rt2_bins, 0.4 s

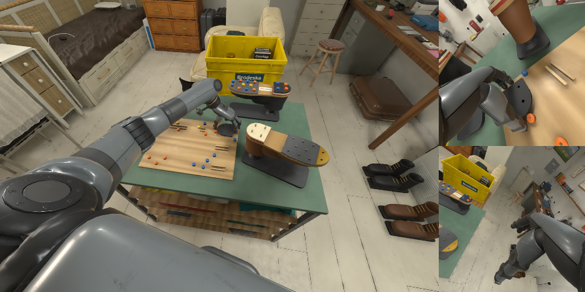R 505 -335 1282, 0 0 -100, 100 0 0, 96, tips 17 -13 122, 29 106 123, 6 107 125, -18 107 121. L 660 202 764, 1 1 -100, -21 98 1, 87, tips 17 5 124, 28 -98 124, 6 -98 125, -13 -40 67. Base. Head 21 53. Camera 120 27 1364, 57 22 -79, 36 -93 0

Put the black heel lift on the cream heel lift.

0 128 128 128 128 128 128 0 128 128 128 128 128 128 128 128 128 128 128 128 128 128 128 128 128 128 53 128 124 128 127 134 128 128 132 128 128 128 128 128 128 128 128 128
